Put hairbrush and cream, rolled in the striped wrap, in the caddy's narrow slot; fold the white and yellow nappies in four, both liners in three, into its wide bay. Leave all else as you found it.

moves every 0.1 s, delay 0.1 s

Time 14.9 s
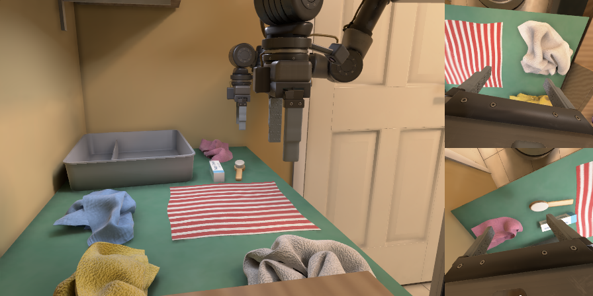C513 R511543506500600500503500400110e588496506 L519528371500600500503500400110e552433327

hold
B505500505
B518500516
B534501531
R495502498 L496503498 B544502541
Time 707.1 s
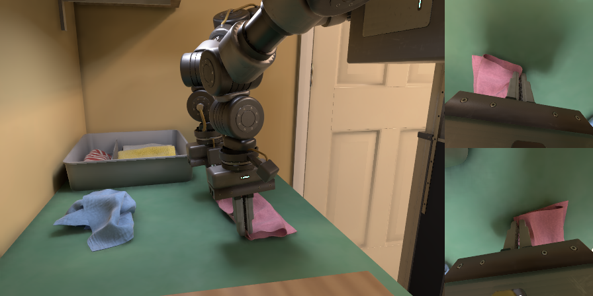C513 R493572434510599502596490527011e503473483 L507572387508600502404509473004e527468343

R498491500499489502500
R498490501498485503508
R499490500498482503500
R499492501499481503507
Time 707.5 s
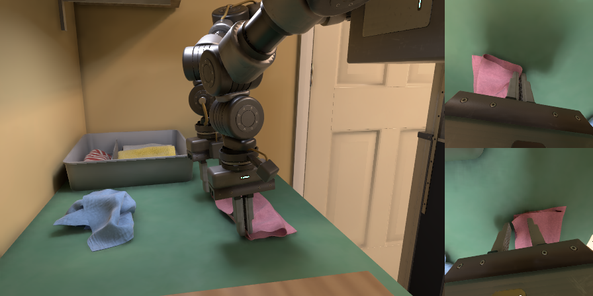C513 R492568435507600501589494545035e502469485 L507572387508600502404509473004e527468343

R500494501499480502500
R500495501499480502508
R499494501499479502500
R500495500499479502508
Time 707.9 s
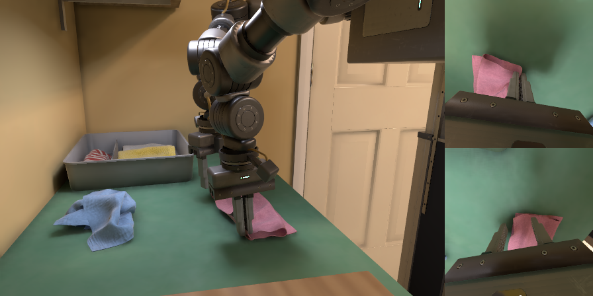C513 R492565435503600501574497567050e501465485 L507572387509600502404509473004e527468343

R500494500499480502500
R500495500499481502504
R500496501499484501500
R500497500499488501500
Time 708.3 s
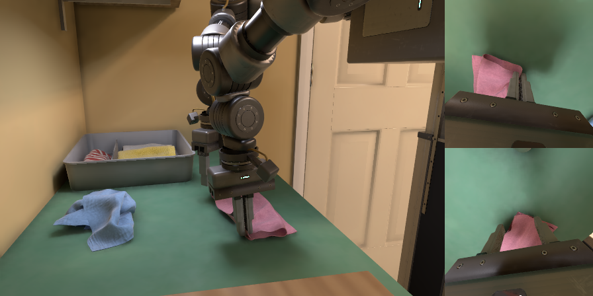C513 R492564435501600500554499584062e501462486 L507572387508600502404509473004e527468343

R500498500500493500500e500493500
R500499500500497500500
hold
hold
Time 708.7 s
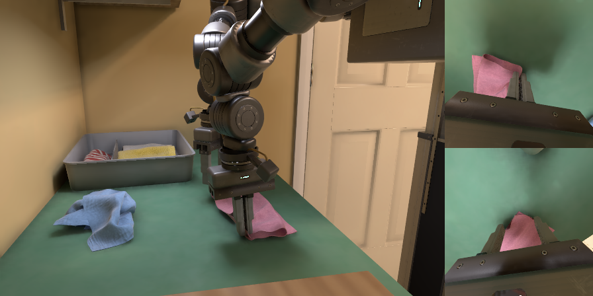C513 R492563435500600500549500587062e500460485 L507572387508600502404509473004e527468343

hold
R500502500
R500505499
R500509499
R500511500
R500512500
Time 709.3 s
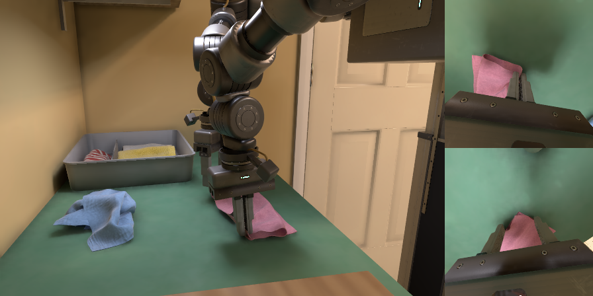C513 R492565435501600500549500587062e501462485 L507572387508600502404509473004e527468343

R500513500500500501503
R500513500
R500512500
R500510500
